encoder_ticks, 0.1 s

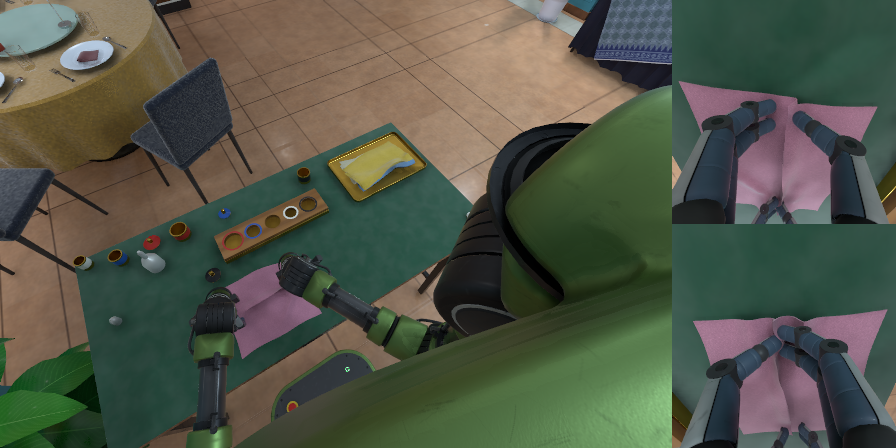R joints -27 -14 104 -22 -56 -144, 403 -97 16, -2 -1 -100, -100 5 2, 0, tips 0 -11 144, 12 1 145, -12 1 145. L joints -23 -14 104 -16 -53 -154, 413 102 18, -1 0 -100, 100 -5 -1, 18, tips 0 18 146, 12 -17 147, -12 -16 147. Torso joints 713. Base. Head -32 60. Camera 87 -36 902, 42 -27 -87, -53 -85 0
1745,1886,3227,1796,1408,411,0,0,-11,144,12,1,145,-12,1,145,1781,1889,3228,1865,1441,297,18,0,18,146,12,-17,147,-12,-16,147,713,0,0,2048,1684,2730

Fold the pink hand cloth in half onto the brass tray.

1746,1888,3220,1796,1413,412,0,0,9,132,12,-15,136,-12,-16,137,1782,1891,3220,1866,1443,297,20,0,20,146,12,-17,147,-12,-17,147,713,0,0,2048,1685,2731
